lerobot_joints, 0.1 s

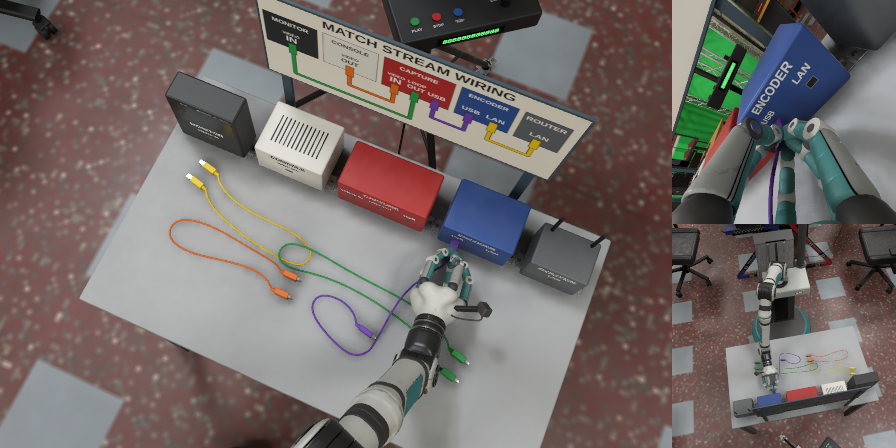R joints 19 54 99 150 49 33, 802 -150 49, 96 7 -29, -30 31 -90, 4, tips 0 -8 143, 7 -4 143, 6 6 143, -3 12 145, -10 -7 146. Torso joints 664. Base. Camera 386 -98 1403, 27 13 -95, 43 -90 0
{"j1.pos": 18.6, "j2.pos": 54.4, "j3.pos": 98.6, "j4.pos": 150.4, "j5.pos": 49.1, "j6.pos": 32.7, "grip.pos": 2, "thumb_x.pos": 0.0, "thumb_y.pos": -8.3, "thumb_z.pos": 143.1, "index_x.pos": 7.4, "index_y.pos": -3.9, "index_z.pos": 142.6, "middle_x.pos": 5.6, "middle_y.pos": 6.5, "middle_z.pos": 143.2, "ring_x.pos": -2.9, "ring_y.pos": 12.3, "ring_z.pos": 145.0, "little_x.pos": -10.3, "little_y.pos": -7.3, "little_z.pos": 145.5, "t1.pos": 664.0, "forward.pos": 0.0, "left.pos": 0.0, "turn_left.pos": 0.0}

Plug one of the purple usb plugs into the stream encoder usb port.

{"j1.pos": 20.2, "j2.pos": 52.7, "j3.pos": 97.4, "j4.pos": 140.5, "j5.pos": 43.3, "j6.pos": 34.5, "grip.pos": 0, "thumb_x.pos": 0.0, "thumb_y.pos": -10.3, "thumb_z.pos": 144.1, "index_x.pos": 7.4, "index_y.pos": -2.9, "index_z.pos": 142.6, "middle_x.pos": 4.6, "middle_y.pos": 6.5, "middle_z.pos": 142.3, "ring_x.pos": -2.9, "ring_y.pos": 7.3, "ring_z.pos": 142.0, "little_x.pos": -6.3, "little_y.pos": -2.3, "little_z.pos": 142.5, "t1.pos": 663.9, "forward.pos": -0.1, "left.pos": -0.1, "turn_left.pos": 0.0}
